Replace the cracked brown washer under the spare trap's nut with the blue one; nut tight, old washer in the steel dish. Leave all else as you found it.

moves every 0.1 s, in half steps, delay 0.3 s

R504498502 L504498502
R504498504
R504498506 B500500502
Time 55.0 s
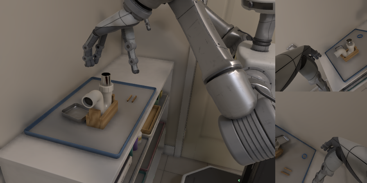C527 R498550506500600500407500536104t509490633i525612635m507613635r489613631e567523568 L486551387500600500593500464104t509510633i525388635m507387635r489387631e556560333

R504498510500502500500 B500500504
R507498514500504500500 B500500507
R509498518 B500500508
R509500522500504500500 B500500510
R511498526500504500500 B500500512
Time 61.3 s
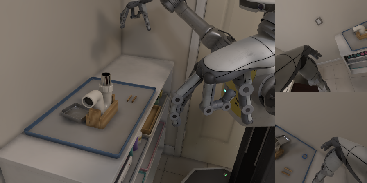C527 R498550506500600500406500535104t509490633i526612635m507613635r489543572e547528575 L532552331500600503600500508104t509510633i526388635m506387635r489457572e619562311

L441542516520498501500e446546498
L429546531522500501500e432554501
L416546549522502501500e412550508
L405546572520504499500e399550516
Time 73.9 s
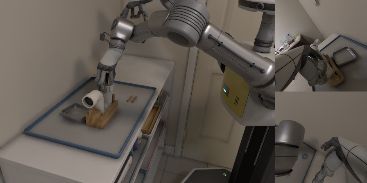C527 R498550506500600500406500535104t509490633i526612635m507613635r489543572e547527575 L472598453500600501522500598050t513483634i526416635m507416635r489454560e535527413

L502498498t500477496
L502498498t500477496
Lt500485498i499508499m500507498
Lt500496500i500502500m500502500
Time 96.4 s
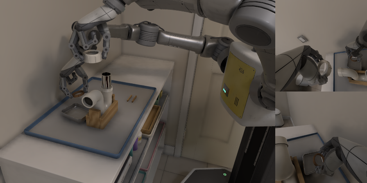C527 R444608449524597493407521471040t514522634i526578636m506578635r489546560e514564524 L467554412500600500597500525050t513483634i526416635m507418635r489453560e562512361

R502500502t500514497 Lt500479496
R502518502t500514497 Lt500479496
R502540502t500514498 Lt500479496
R502556500t500514498 Lt500479496
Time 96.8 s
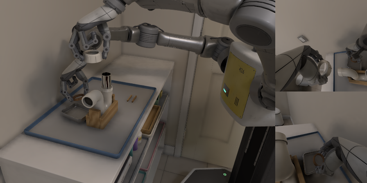C527 R444609449524597493407521471040t514522634i526578636m506578635r489546560e514564524 L467553412500600500597500525050t513483634i526416635m507418635r489453560e562512361

R502556500t500514498 Lt500479496
R504546500t500514497 Lt500479496
R504534502t500514497 Lt500479496
R502518502t500514497 Lt500479496
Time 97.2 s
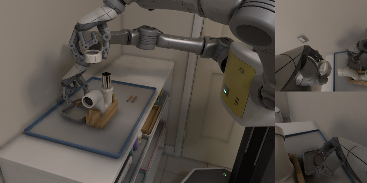C527 R443618449524597493407521471040t514522634i526578636m506578635r489546560e513569525 L467554412500600500597500525050t513483634i526416635m507418635r489453560e562512361

Rt499514497 Lt500479496
Rt499514498 Lt500479496
Rt499514498 Lt500479496
Rt499512498i500493499m500495498 Lt500479496
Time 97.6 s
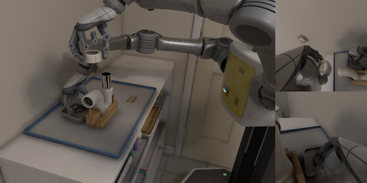C527 R443624449524597493407521471040t514522634i526578636m506578635r489546560e513572525 L467553412500600500597500525050t513483634i526416635m507418635r489453560e562512360

Rt500505499i500497499m500498499 Lt500479496
Rt500500499i500501500m500501500 Lt500479496
Rt500499500 Lt500479496
Ri499501500m500501500 Lt500479496
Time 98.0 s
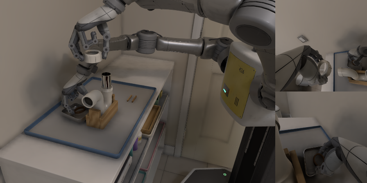C527 R443624449524597493407521471040t514521634i526578636m506578635r489546560e513572525 L467553412500600500597500525050t513483634i526416635m507418635r489453560e562512361

Rt500499500i500501500m500501500 Lt500479496
Rt500498500i500503500m500503500 Lt500479496
Rt499496500i500505500m500506500r500499502 Lt500479496
Rt500497500i500504500m500505500r500499506 Lt500479496
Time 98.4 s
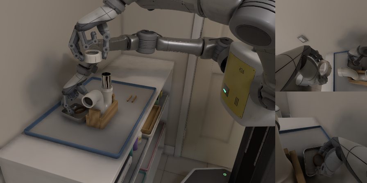C527 R443624449524597493407521471044t513519634i526580636m506579635r489546560e513572525 L467554412500600500597500525050t513483634i526416635m507418635r489453560e562512361

Rt500499500r500497507 Lt500479496
Rr500498507 Lt500479496
R504476502r500499505 Lt500479496
R504450504t500499500r500500504 Lt500479496
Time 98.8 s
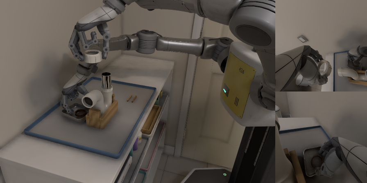C527 R443624449524597493407521471052t513517634i526585636m506585635r489545564e513572525 L467554412500600500597500525050t513483634i526416635m507418635r489453560e562512361

R513442529500498504500i500501500m500501500 Lt500479496
R527454563500494506500 Lt500479496
R536470593502492510500t500499500i500501500 Lt500479496
R538480603502492510500 Lt500479496
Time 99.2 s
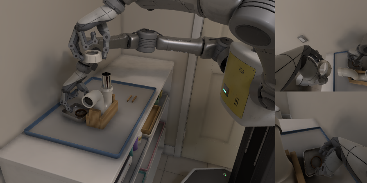C527 R444618449523597493406520471052t513517634i526585635m506585635r489543570e514568527 L467554412500600500597500525050t513483634i526416635m507418635r489453560e562512361

R538484605502494510500 Lt500479496
R540484602502492510500 Lt500479496
R540486602502492510500 Lt500479496
R540486602502492510500 Lt500479496
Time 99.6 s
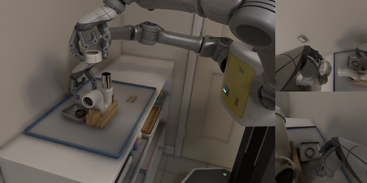C527 R450613467516599495407514467054t513516634i526586635m506586635r489543571e518565551 L467553412500600500597500525050t513483634i526416635m507418635r489453560e562512361

R540488602502492510500 Lt500479496
R540486602502492510500 Lt500479496
R540492600504492510500 Lt500479496
R538498597504492510500 Lt500479496
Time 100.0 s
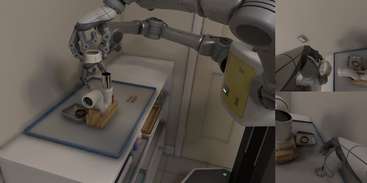C527 R457610487508600497408507462054t513516634i526586635m506586635r489543571e529563572 L467553412500600500597500525050t513483634i526416635m507418635r489453560e562512361

R529520569502494506500 Lt500479496
R515538535500498502500 Lt500479496
R504536510 Lt500479496i497512498
Lt500479496
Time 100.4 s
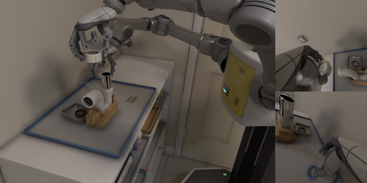C527 R465609507500600500410500457054t513516634i526586635m506586635r489543571e541563588 L467553412500600500597500525050t513483634i526416635m507418635r489453560e562512361

R502500498 Lt500479496
Lt500478496i498512498
Lt500478496
Lt500478496
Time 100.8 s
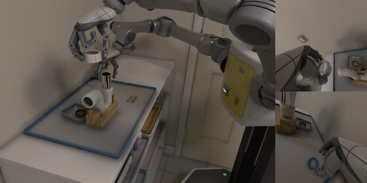C527 R465615510500600500410500457054t513516634i526586635m506586635r489543571e542565589 L467554412500600500597500525050t513483634i526416635m507418635r489453560e561513361

Lt500478496
R502498496 Lt500478496
Lt500478496
Lt500478496
Lt500478496
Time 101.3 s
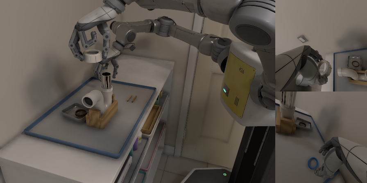C527 R465615510500600500410500457054t513516634i526586635m506586635r489543571e542565589 L467553412500600500597500525050t513483634i526416635m507418635r489453560e561512361

Lt500478496
R502508498 Lt500478496
R502532496500500502500 Lt500478496
R502554494 Lt500478496
R502556496 Lt500478496
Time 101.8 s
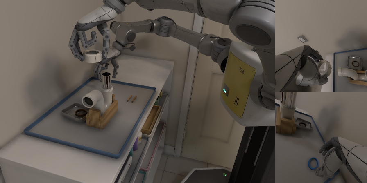C527 R465615510500600500410500457054t513516634i526586635m506586635r489543571e542566589 L467553412500600500597500525050t513483634i526416635m507418635r489453560e561512361

R502544498t500503500i500497500m500497500 Lt500478496
R504526498t501505500i500495500m500495500 Lt500478496
R504512498i500495500 Lt500478496
R502506500t500503500i500499500m500499500 Lt500478496
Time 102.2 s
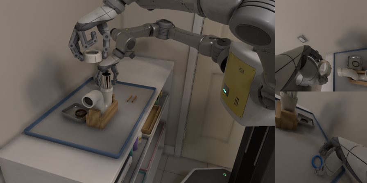C527 R465626509500600500410500457053t513516634i526585635m506585635r489543571e541570589 L467554412500600500597500525050t513483634i526416635m507418635r489453560e561512361

R502506500t500507499i500497499m500497499r500500497 Lt499478496
Rt500508499m500497499 Lt499478496
Rt500508499r500500497 Lt499478496
Rt500507499i500498500r500500497 Lt499478496
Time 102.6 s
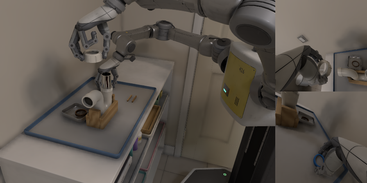C527 R466627509499600500410499457046t513519634i526581635m506582635r489543571e541571589 L468553412500600500597500525050t513483634i526416635m507418635r489453560e561512361

Rt500507499r500500497 Lt499478496i499512498
Rt500507499r500500497 Lt499478496
R500506500498500502500t500508499m500498500r500501497 Lt499478496
Rt500508499 Lt499478496
Rt500508500r500501498 Lt499479496
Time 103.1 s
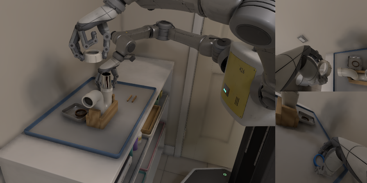C527 R466628509500600500410500457043t514520634i526579635m506580635r489543566e541571589 L468553412500600500597500525050t513483634i526416635m507418635r489453560e561513361

R502502498t500507500r500501498 Lt499479496
R502492498t500507500r500501499 Lt499479496m500507498
R502478498m500498500 Lt499479496
R502462500t500506499m500497499r500500501 Lt499479496
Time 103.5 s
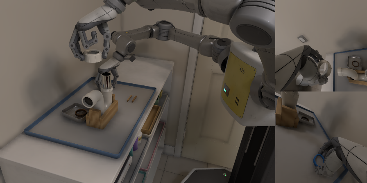C527 R466628509500600499410499457043t514520634i526579635m506580635r489545563e541571589 L468553412500600500597500525050t513483634i526416635m507418635r489453560e561513361

R502444500t500505499i499498500 Lt499478496
R502420500t500505499r500500501 Lt499478495m501508498
R502400498t500505499e500454490 Lt499478495
R502392498e500450488 Lt499478495
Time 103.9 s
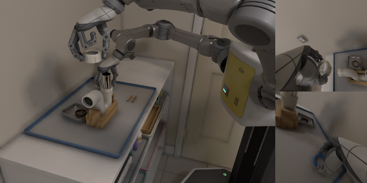C527 R465623509499600499410499457042t514521634i526579635m506580635r489545563e541568589 L467554412500600500597500525050t513483634i526416635m507418635r489453560e562513361

R502388496e495456484 Lt499478496i498513498
R504388492 Lt499478496
R505392480 Lt499478496
R506400460 Lt499478496
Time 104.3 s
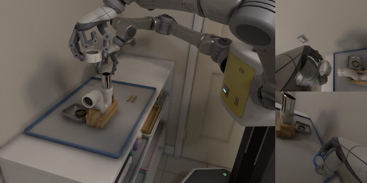C527 R465603509499600499410499457042t514521634i525579635m506580635r489545563e542559588 L467553412500600500597500525050t513483634i527416635m507417635r489453560e561512361

R509416436 Lt499478496
R512438413502500500500t500505500i500498500m500497500r500500501 Lt499478496
R516462399t500505500 Lt499478496
R516482391t500505500 Lt499478496
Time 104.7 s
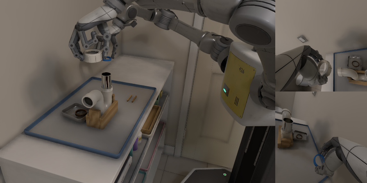C527 R466582503499600499410499457042t514521634i525579635m506580635r489545563e539551581 L467553413500600500597500525050t513483634i527416635m507417635r489453560e561512361

R515494389t500505499 Lt499478496
R515498389t500505499 Lt499478496
R517498389t500505499 Lt499478496
R518498391500500500500t500505499e470482411 Lt499478496
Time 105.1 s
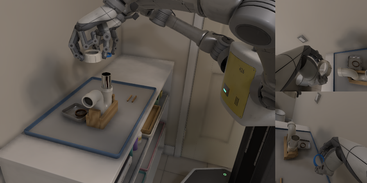C527 R468576483500600500410500457042t514521634i525579635m506580636r489545564e530546566 L467553412500600500597500525050t513483634i527416635m507417635r489453560e561512361

R516502401t499505499 Lt499478496
R511518429t499505499 Lt499478496
R508526460t499505499 Lt499478496
R505518486t499505499 Lt500478496
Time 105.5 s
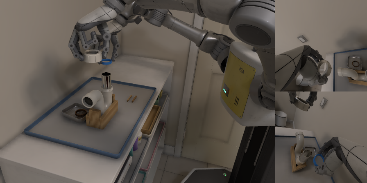C527 R471576461500600500410500457042t514521634i525579635m506580636r489545564e524542549 L467554412500600500597500525050t513483634i527416635m507417635r489453560e562512361

Rt499505499 Lt500478496
R502498502t499505499 Lt500478496
Rt499505499 Lt500478496
R502502500t499505499 Lt500478496
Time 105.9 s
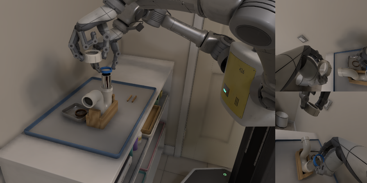C527 R472580453500600500410500457042t514521634i525579635m506580636r489545564e523543545 L467554412500600500597500525050t513483634i527416635m507417635r489453560e562512361

R502510502t499505499 Lt500478496
R504518502t499505499 Lt500478496
R504520502t499505499 Lt500478496
R502524500t499505500 Lt500478496
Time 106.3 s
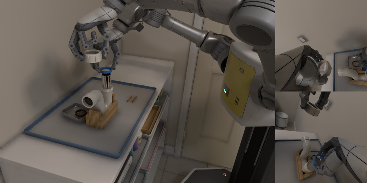C527 R472580453500600500410500457042t514521634i525579635m506580636r489545564e522544546 L467553412500600500597500525050t513483634i527416635m507417635r489453560e562512361

R502528500t499505500 Lt500478496
R502536500t499505500 Lt500478496
R502544502t499505499 Lt500478496
R502546502t499505499 Lt500478496
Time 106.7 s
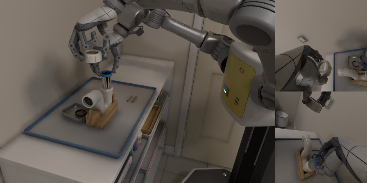C527 R472585453500600500410500457043t514521634i525579635m506580636r489545564e522546546 L467553412500600500597500525050t513483634i527416635m507417635r489453560e562512361

R504538502t499505499 Lt500478496
R504526502t499505499 Lt500478496
Rt499505499 Lt500478496
R502502500t499505499 Lt500478496
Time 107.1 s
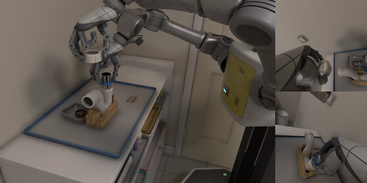C527 R472594453500600500410500457042t514521634i525579635m506580636r489545564e521550547 L467554412500600500597500525050t513483634i527416635m507417635r489453560e562512361

Rt499505499 Lt500478496
Rt499505499 Lt500478496
Rt499503500i500499500m500498500 Lt500478496
Rt500501500i500499500m500499500 Lt500478496
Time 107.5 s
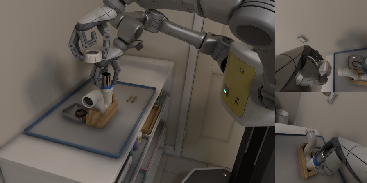C527 R472596453500600500410500457043t514520634i525579636m506580636r489545564e520551547 L467553412500600500597500525050t513483634i527416635m507417635r489453560e562512361

Rt500499500i500501500m500501500 Lt500478496
Lt500478496
Rt500499500i500502500m500502500 Lt500478496
Rt500499500i500502500 Lt500478496
Rt499496500i500504500m500504500 Lt500478496
Ri500505500m500504500r500499502 Lt500478496
Rt500498500r500499504 Lt500478496
Ri500502500r500499505 Lt500478496
R502486502r500499504 Lt500478496
R502460502r500499503 Lt500478496
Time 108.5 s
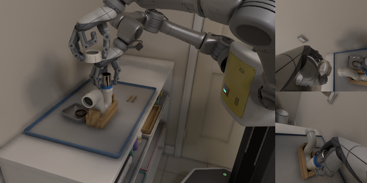C527 R472596453500600500410500457053t513516634i525585636m506585636r489545565e520551547 L467554412500600500597500525050t513483634i527416635m507417635r489453560e562512361

R502432502 Lt500478496
R502414504 Lt501478496
R499412520 L504500508500498500500t501478496
R488430557 L505510526500492500500t501478496
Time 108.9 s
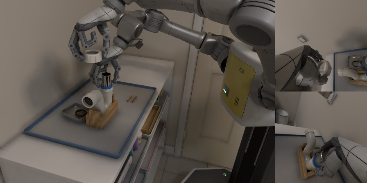C527 R472591453500600500410500457053t513516634i526586636m506586636r489543570e521548547 L467554412500600500597500525050t513483634i527416635m507417635r489453560e562512361

R480450591r500500501 L506520550500484500500t501478496
R476462609500502500500 L509530574498476500500t501478496
R477466611 L512536588498470500500t501478496e465486575
R476464607500502500500 L514540590500468500500t501478496e463488586
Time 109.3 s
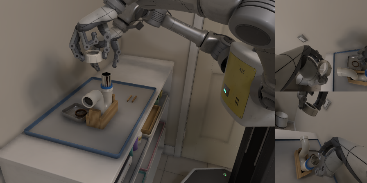C527 R471576460500600500410500457053t513516634i526586636m506586636r489543571e525543553 L468555415500600500596500529050t513483634i527416635m507417635r489453560e560512364

R478464605 L514540588500468500500t501478496e464494592
R478466601 L512542588500468500500t501478496e462500598
R480470591500502500500 L512542588500468500500t501478496e464504600
R485476567 L511546584500468500500t501478496
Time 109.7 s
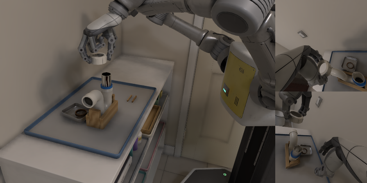C527 R465569482500600500409499458053t513516634i526586636m506586636r489543572e531543566 L470563432500600500588500548050t513483634i527416635m507417635r489453560e554509380

R494484540 L511548568500472500500t501478496
R499492516 L508550540t501478496
L505540514t501478496
L504522500t501478496
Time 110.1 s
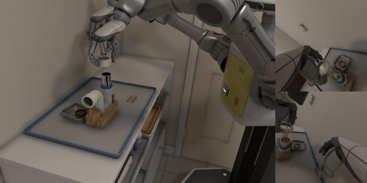C527 R462564499500600499409499459053t513516634i526586636m506586636r489543572e535544573 L472572450500600500574500567050t513483634i527416635m507417635r489453560e547510399

Lt501478496
Lt501478496
Lt501478496
R502498498 Lt501478496
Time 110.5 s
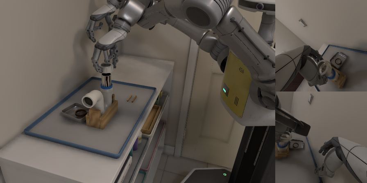C527 R461563500500600500409500459053t513516634i526586636m506586636r489543572e535544573 L472579453500600500572500570050t513483634i527416635m507417635r489453560e545512401

Lt501478496
L502498494t501478496
R504496496 L502498492t501478496
Lt501478496
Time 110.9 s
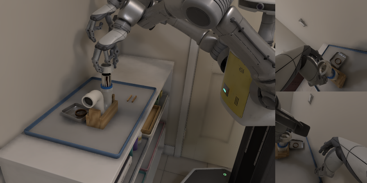C527 R461563500500600499409499459053t513516634i526586636m506586636r489543572e535544573 L472579454500600500572500570050t513483634i527416635m507417635r489453560e545512401

Lt501478496
Lt501478496
Lt501478496
L506510498t501478496
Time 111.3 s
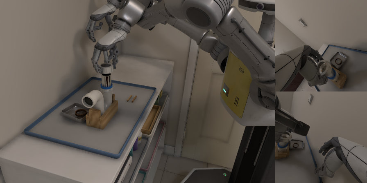C527 R461563500500600500409499459053t513516634i526586636m506586636r489543572e535543573 L472579453500600500572500570050t513483634i527416635m507417635r489453560e545512400

L508528496t501478496
L506538496t501478496
L504536496t501478496e490514504
L502534498t501478496
L504536500t502478496
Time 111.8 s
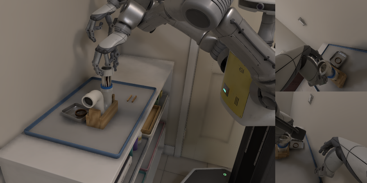C527 R461563500500600500409499459053t513516634i526586636m506586636r489543572e535543573 L473584453500600500572500570050t513483634i527416635m507417635r489453560e544514399

L504536498t502478496
L502532498t502478496i497513498m500508498
L502528498t502478496
L504524498t502478496
